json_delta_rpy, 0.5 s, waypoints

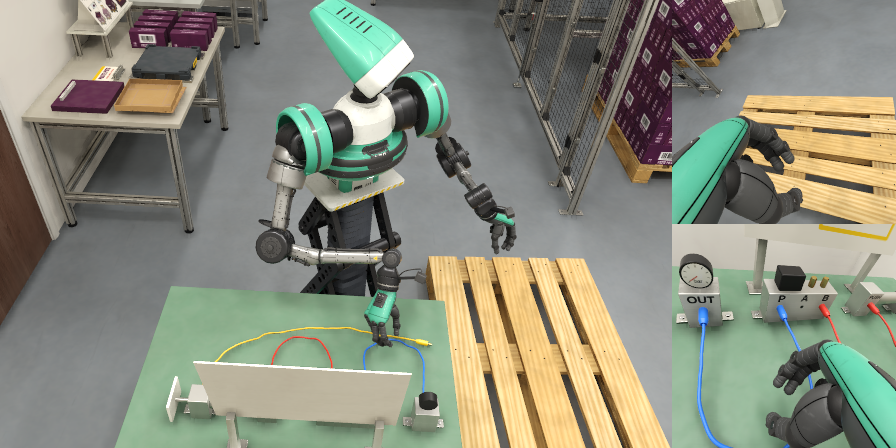R 446 -173 75, 32 17 -93, 32 -94 -6, 27, tips 15 26 124, 24 67 125, 6 68 126, -10 40 66, -21 39 59. L 377 293 134, 29 -11 -95, 4 -99 12, 27, tips 15 -26 124, 23 -68 125, 6 -68 125, -10 -40 66, -22 -39 59. Base. Camera 1204 -875 1380, -63 42 -66, 53 85 3

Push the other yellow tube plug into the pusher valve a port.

{"right": {"position": {"x": -9.1, "y": 83.1, "z": -19.9}, "rotation": {"roll": -8.9, "pitch": -4.4, "yaw": 18.1}, "thumb": {"thumb_x": -0.3, "thumb_y": 0.0, "thumb_z": 0.0}, "index": {"index_x": 0.0, "index_y": 0.1, "index_z": 0.0}, "middle": {"middle_x": 0.0, "middle_y": -0.1, "middle_z": 0.0}, "ring": {"ring_x": -0.1, "ring_y": 0.8, "ring_z": -0.3}, "little": {"little_x": -0.5, "little_y": 0.1, "little_z": -0.6}}, "left": {"position": {"x": 0.1, "y": 0.0, "z": -0.1}, "thumb": {"thumb_x": 0.4, "thumb_y": -0.2, "thumb_z": 0.0}, "index": {"index_x": -0.1, "index_y": 0.1, "index_z": 0.0}, "middle": {"middle_x": 0.0, "middle_y": 0.5, "middle_z": 0.1}, "ring": {"ring_x": 0.0, "ring_y": 0.0, "ring_z": 0.2}, "little": {"little_x": 0.9, "little_y": -0.3, "little_z": -0.3}}, "base": {"forward": 0.1, "left": 0.2, "turn_left": 0.0}}
